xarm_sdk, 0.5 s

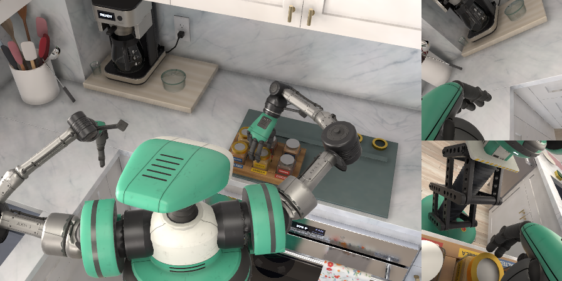R 440 -286 94, 0 1 -100, -69 72 1, 59, tips 15 10 124, 24 83 125, 6 84 125, -10 40 66, -21 38 59. L 392 228 221, 0 0 -100, -100 0 0, 96, tips 15 12 123, 21 -106 124, 4 -106 125, -13 -107 122, -28 -104 102. Base. Camera -659 -8 1258, 71 -7 -70, -11 -99 -2
right.set_servo_cartesian([440.2, -286.4, 93.5, 179.7, 0.5, -136.2])
right.set_gripper_position(519)
right.move_thumb(15.4, 10.2, 124.2)
right.move_index(23.7, 83.4, 125.1)
right.move_middle(6.3, 84.0, 125.3)
right.move_ring(-10.0, 39.9, 66.2)
right.move_little(-21.5, 38.5, 59.1)
left.set_servo_cartesian([392.3, 228.0, 221.4, 180.0, 0.0, -89.9])
left.set_gripper_position(850)
left.move_thumb(15.1, 12.0, 123.1)
left.move_index(21.1, -105.7, 124.2)
left.move_middle(4.0, -106.2, 125.3)
left.move_ring(-12.5, -106.9, 121.6)
left.move_little(-28.1, -104.4, 102.2)
base.move(0.0, 0.0, 0.0)

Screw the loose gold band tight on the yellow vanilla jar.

right.set_servo_cartesian([440.6, -286.3, 92.8, 179.7, 0.1, -131.6])
right.set_gripper_position(293)
right.move_thumb(16.1, 33.1, 121.3)
right.move_index(22.7, 70.3, 124.2)
right.move_middle(6.3, 71.8, 123.3)
right.move_ring(-10.0, 39.9, 63.2)
right.move_little(-20.5, 39.5, 57.1)
left.set_servo_cartesian([391.8, 227.7, 221.6, 180.0, 0.0, -90.0])
